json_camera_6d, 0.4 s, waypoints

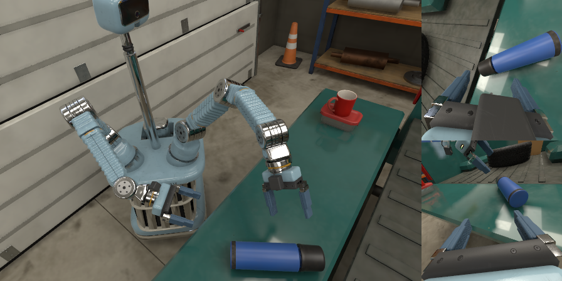R -56 220 833, 95 30 5, -18 68 -71, 94. L 221 198 722, 25 97 7, -72 13 69, 94. Camera 815, -6 -73 -68
{"right": {"position": [-0.056, 0.220, 0.833], "rotation": [0.248, -0.668, -0.702, -0.183, 0.679, -0.711], "gripper": 0.094}, "left": {"position": [0.221, 0.198, 0.722], "rotation": [-0.654, 0.218, -0.724, -0.715, 0.132, 0.686], "gripper": 0.094}}

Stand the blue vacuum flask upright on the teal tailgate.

{"right": {"position": [-0.056, 0.221, 0.833], "rotation": [0.248, -0.668, -0.702, -0.183, 0.679, -0.711], "gripper": 0.094}, "left": {"position": [0.195, 0.249, 0.738], "rotation": [-0.930, 0.267, -0.251, -0.273, -0.045, 0.961], "gripper": 0.094}}
